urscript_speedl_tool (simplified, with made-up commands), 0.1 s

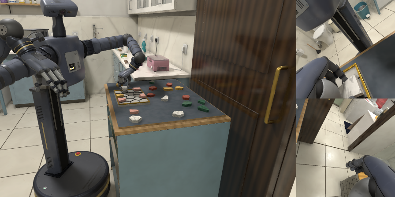R -332 235 680, 0 100 0, 96 0 -27, 96, tips 15 -12 123, 21 106 124, 4 106 125, -13 107 122, -28 104 102. L -158 433 1342, -2 100 0, 95 2 32, 21, tips 15 -21 124, 15 -68 125, 6 -45 63, -11 -42 56, -22 -42 51. Base. Camera 1334, 0 36 93, 100 -1 0

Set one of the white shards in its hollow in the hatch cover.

right: speedl(in_tool([0.000, 0.000, 0.000, 0.00, 0.00, 0.00]), a=5)
right: rq_move(0)
right: set_thumb([0.000, 0.000, 0.000])
right: set_index([0.000, 0.000, 0.000])
right: set_middle([0.000, 0.000, 0.000])
right: set_ring([0.000, 0.000, 0.000])
right: set_little([0.000, 0.000, 0.000])
left: speedl(in_tool([-0.006, 0.003, 0.051, -0.01, 0.05, 0.04]), a=5)
left: rq_move(241)
left: set_thumb([0.000, 0.000, 0.000])
left: set_index([0.000, 0.000, 0.000])
left: set_middle([0.000, 0.000, 0.000])
left: set_ring([0.000, 0.000, 0.000])
left: set_little([0.000, 0.000, 0.000])
set_base([0.000, 0.000, 0.00])
